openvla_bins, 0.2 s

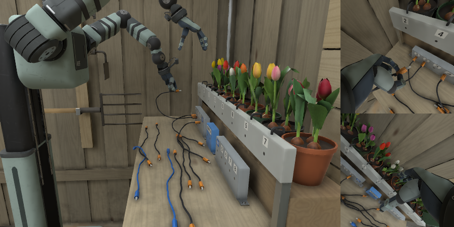R 88 -265 943, 0 97 26, 100 -2 5, 81, tips 13 -10 103, 18 89 104, 3 90 105, -11 90 102. L 28 -111 1249, 30 93 -22, -25 -15 -96, 2, tips 15 -28 90, 17 -47 92, 6 -38 52, -8 -36 47. Base. Camera 1198, -1 -97 -26

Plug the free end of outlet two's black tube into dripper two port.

128 128 128 128 128 128 255 128 128 128 128 128 128 128 128 128 128 128 128 141 124 161 119 108 125 0 128 128 128 128 128 128 128 128 128 128 128 128 128 128 128
